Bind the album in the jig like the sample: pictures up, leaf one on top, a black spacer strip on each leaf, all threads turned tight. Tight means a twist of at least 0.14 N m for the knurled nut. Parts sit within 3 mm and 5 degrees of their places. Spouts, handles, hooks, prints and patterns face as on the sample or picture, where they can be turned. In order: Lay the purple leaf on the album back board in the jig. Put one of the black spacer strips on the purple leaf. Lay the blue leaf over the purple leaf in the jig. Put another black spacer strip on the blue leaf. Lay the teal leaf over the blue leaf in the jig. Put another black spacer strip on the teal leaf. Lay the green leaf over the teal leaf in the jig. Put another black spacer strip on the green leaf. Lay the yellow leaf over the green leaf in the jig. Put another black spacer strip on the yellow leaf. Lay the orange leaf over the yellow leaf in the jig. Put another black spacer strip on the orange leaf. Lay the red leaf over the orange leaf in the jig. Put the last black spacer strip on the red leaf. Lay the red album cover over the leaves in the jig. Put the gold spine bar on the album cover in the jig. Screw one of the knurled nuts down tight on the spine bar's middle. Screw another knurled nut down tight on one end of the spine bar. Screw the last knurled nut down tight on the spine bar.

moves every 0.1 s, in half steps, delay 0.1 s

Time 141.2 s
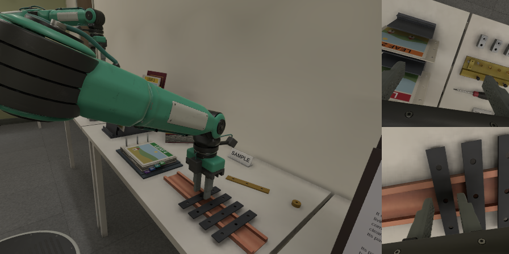C518 R515596378500600501564501423033e459507310 L378513527499600500429499570110e289461548

R497506499
hold
hold
R498498501500500500467
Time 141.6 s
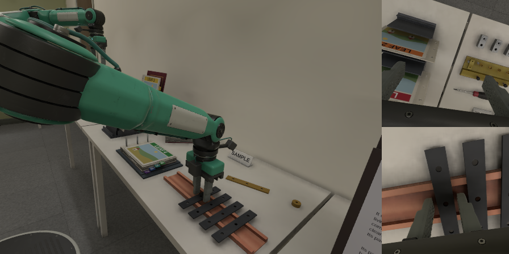C518 R515597378500600501564501423033e459508311 L378513527499600500429499570110e289461548

hold
hold
R497496499
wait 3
R495480503
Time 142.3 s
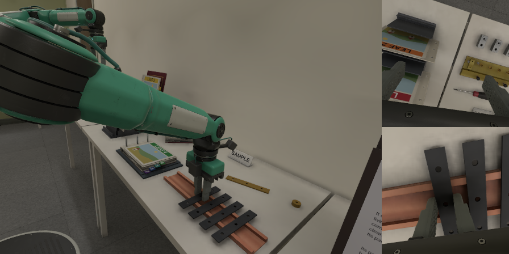C518 R515597378500600501564501423023e459508311 L378513527499600500429499570110e289461548

R489460510
R475440527
R458432546
R444444564
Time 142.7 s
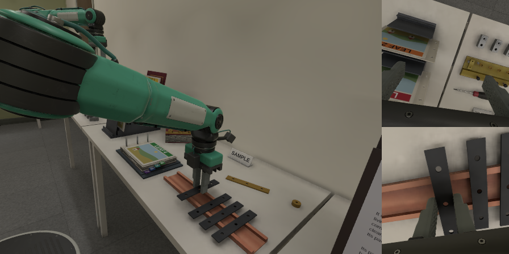C518 R512590381500600501564501423023e458505310 L378513527499600500429499570110e289461548

R436462575
R430480582e516522534
R429492584e520526542
R425498586
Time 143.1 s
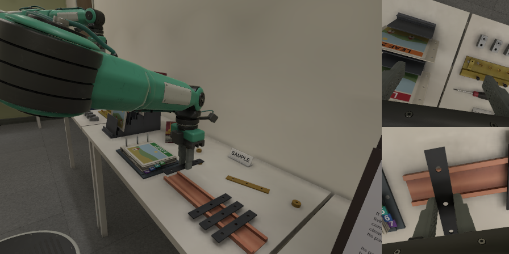C518 R499581396500600501564501423023e460507313 L378513527499600500429499570110e289461548

R427498585
R427498585
R426498583
R426498583
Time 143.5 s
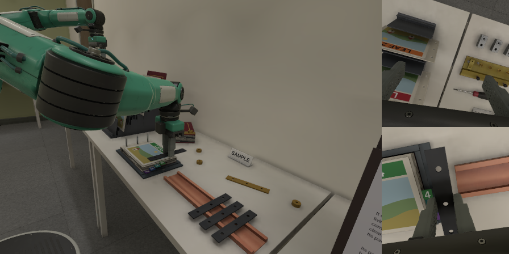C518 R483581415500600501564501423023e464515324 L378513527499600500429499570110e289461548

R427498585
R425498586
R426498583
R430498582
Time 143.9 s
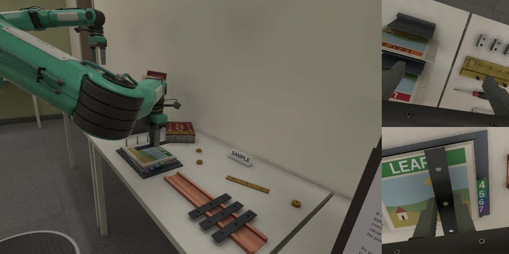C518 R468581433500600501564501423023e467524340 L378513527499600500429499570110e289461548

R433498578
R447498560
R463498539
R480498518
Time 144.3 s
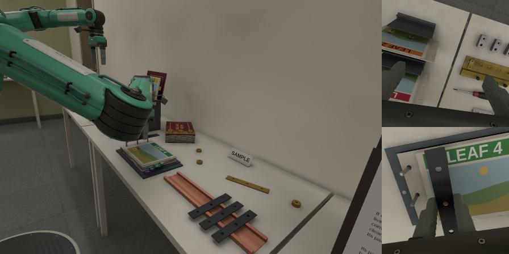C518 R454581450500600500564500423023e466531357 L378513527499600500429499570110e289461548

hold
hold
hold
R500498500
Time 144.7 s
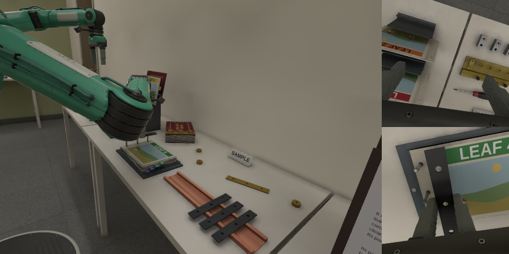C518 R451581452499600500564501423023e466532360 L378513527499600500429499570110e289461548

hold
R494498505
R483500517
R476502524
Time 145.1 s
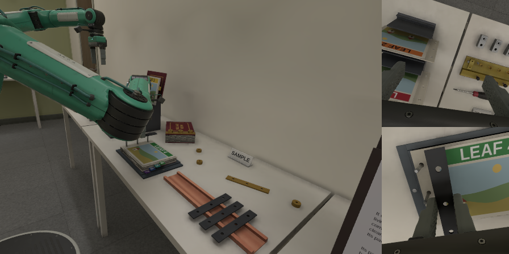C518 R451581453499600500564501423023e466532360 L378513527499600500429499570110e288461548

R475504527
R480506523
R489510510
R497512499
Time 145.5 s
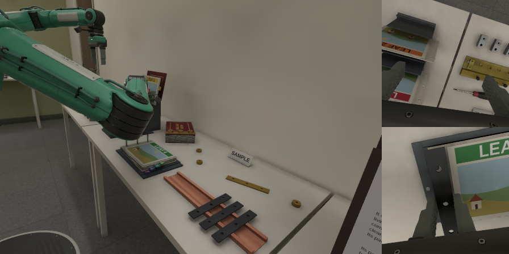C518 R446582458499600500564501423023e465535367 L378513527499600500429499570110e289461548

R500512496
R499510498
R497510499
R497508499
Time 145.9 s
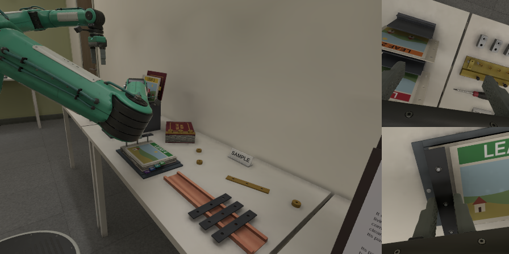C518 R446585458499600500564501423023e464536367 L378513527499600500429499570110e289461548

hold
hold
hold
R499512498501500502500
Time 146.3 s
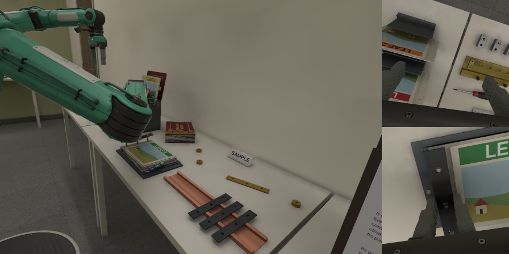C518 R446586458499600500564501423023e464536367 L378513527499600500429499570110e289461548

R499524498499500503500
R499524498
R500516500500500500510
R499506498500500500508
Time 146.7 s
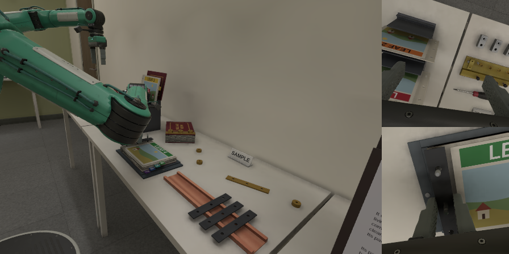C518 R446590458498600500564501423023e463538366 L378513527499600500429499570110e288461548

R497500499
hold
hold
hold
R499478498e506486504
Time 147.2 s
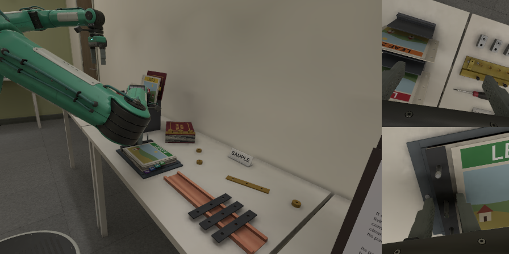C518 R446591458498600500564501423031e463538366 L378513527499600500429499570110e289461548

R500454500502500499500
R502430510510496498500
R505422520519490498500
R512434534530482499500
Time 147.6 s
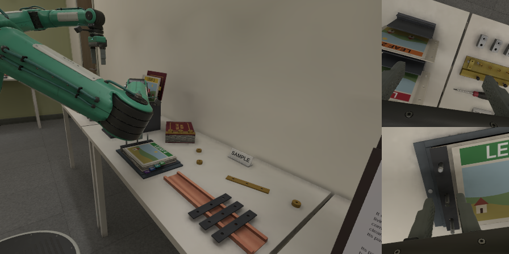C518 R446583459499600503565503424031e465534366 L378513527499600500429499570110e289461548

R517454545539474499500
R519462551544472499500
R518464553545472501500
R516462552547472500500
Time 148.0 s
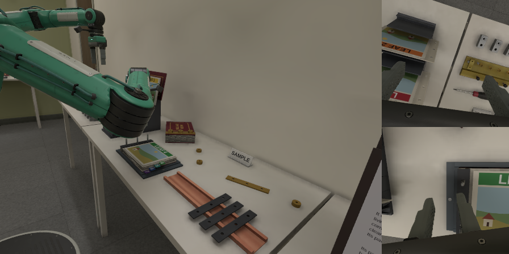C518 R450571469497596529577521439031e466531361 L378513527499600500429499570110e289461548

R516460552547472500500
R516460552547472500500
R516460552545472501500
R516458552545472501500
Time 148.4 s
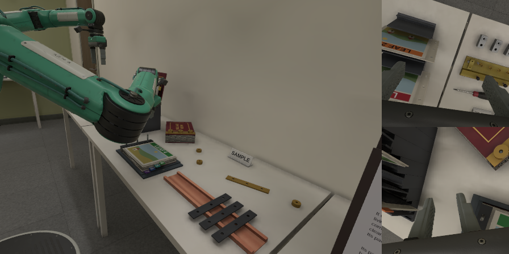C518 R453563481487580558587538468031e466533356 L378513527499600500429499570110e288461548

R514454553547472500496
R515454550547472500500
R515454550546472498495
R515452550546472498500
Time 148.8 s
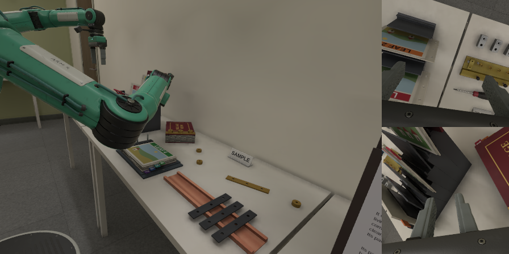C518 R457553492471556577590544501027e463537358 L378513527499600500429499570110e289461548

R513450551547472500496
R513450551547472500500
R513450551546472498497
R514450549544472499500
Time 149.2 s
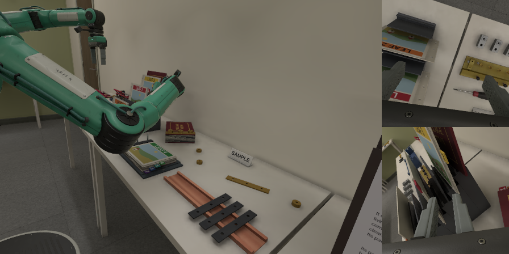C518 R461543504454528584586539534021e458545370 L378513527499600500429499570110e289461548

R515452546542474500500
R510462535535480499500
R504472522524486500500
R502484508511494499500
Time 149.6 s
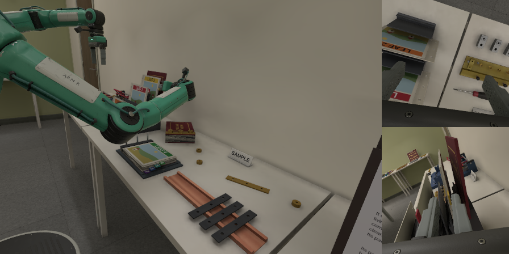C518 R465533514439503579577524559018e453547389 L378513528499600500429499570110e289461548

hold
hold
hold
hold
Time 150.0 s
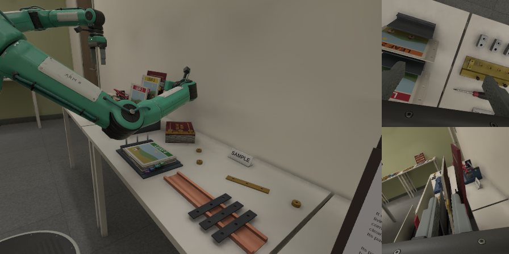C518 R465532515437499577575521562018e453546393 L378513527499600500429499570110e288461548

hold
hold
R498500496
hold
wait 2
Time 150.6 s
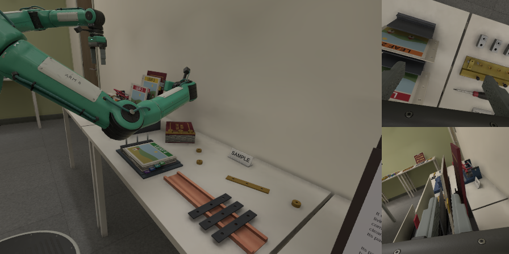C518 R465532515437499577575521562018e453546392 L378513527499600500429499570110e288461548

R485496516502500499500
R471496532
R458498546
R454498553
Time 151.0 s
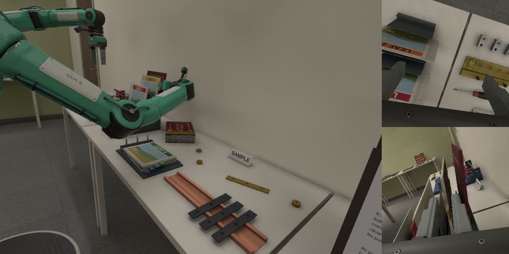C518 R461532520437499577575521562018e452546395 L378513527499600500429499570110e288461548

R452496553
R457498549
R471498533
R483498517
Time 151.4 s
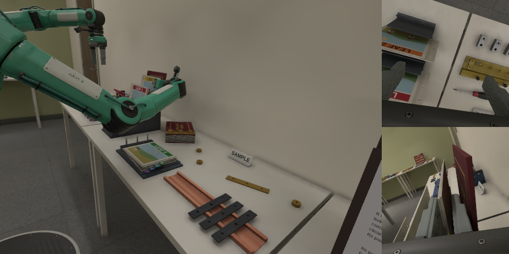C518 R452532531436499577575521562018e448546404 L378513528499600500429499570110e288461548

hold
hold
R500498496500500500482
hold
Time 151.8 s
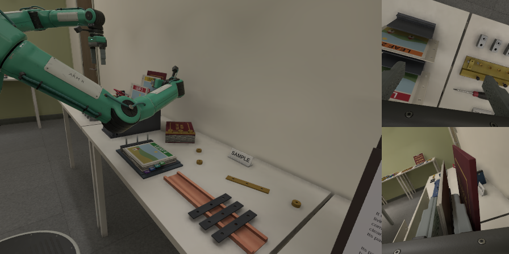C518 R450532533437499577576521562016e447545405 L378513527499600500429499570110e288461548

R499498498
hold
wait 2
R507490488
R518484476
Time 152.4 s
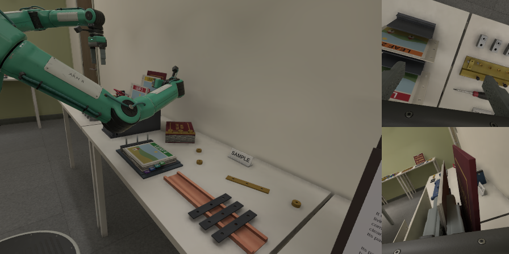C518 R451532533436499577575521562005e447545405 L378513527499600500429499570110e288461548

R533486453
R546492434
R560498421
R564498415
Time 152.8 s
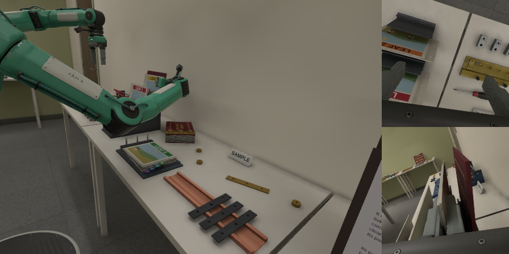C518 R458530524437499577576521562005e451545398 L378513528500600500429499570110e288461548

R567498413
R567498413
R567500413
R566498416
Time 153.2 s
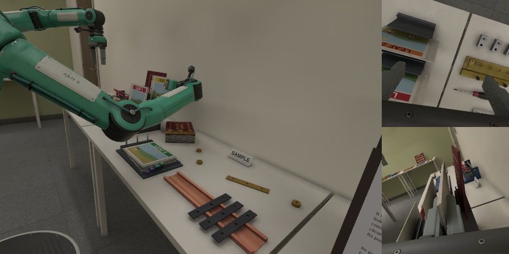C518 R472530505437499577576521562005e456545386 L378513527499600500429499570110e288461548

R564500415499500503500
R557504415496500506500e512492465
R536516430487500515500e506500466
R510524447478500524500e501506464
